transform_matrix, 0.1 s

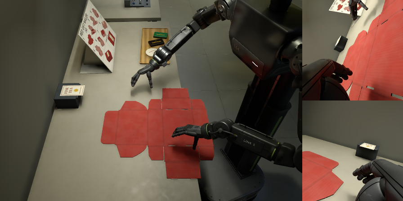R 441 -328 66, 32 47 -82, 94 -27 21, 81, tips 13 -10 103, 18 89 104, 3 90 105, -11 90 102, -24 88 86. L 395 74 69, 38 -2 -93, -50 84 -22, 81, tips 13 10 103, 18 -89 104, 3 -89 106, -11 -90 102, -24 -88 86. Base. Camera 785 618 991, -27 -64 -72, -93 38 1
right matrix: 0.124 0.938 0.324 0.441 0.838 -0.273 0.472 -0.328 0.531 0.213 -0.820 0.066; gripper: 0.081; thumb: 0.013 -0.010 0.103; index: 0.018 0.089 0.104; middle: 0.003 0.090 0.105; ring: -0.011 0.090 0.102; little: -0.024 0.088 0.086
left matrix: -0.781 -0.498 0.377 0.395 -0.542 0.840 -0.015 0.074 -0.309 -0.217 -0.926 0.069; gripper: 0.081; thumb: 0.013 0.010 0.103; index: 0.018 -0.089 0.104; middle: 0.003 -0.089 0.106; ring: -0.011 -0.090 0.102; little: -0.024 -0.088 0.086
base: 0.000 0.000 0.000

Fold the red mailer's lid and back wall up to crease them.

right matrix: 0.044 0.917 0.397 0.490 0.736 -0.298 0.608 -0.355 0.676 0.265 -0.687 0.065; middle: 0.003 0.089 0.105
left matrix: -0.828 -0.302 0.473 0.367 -0.370 0.927 -0.055 0.048 -0.422 -0.220 -0.879 0.068
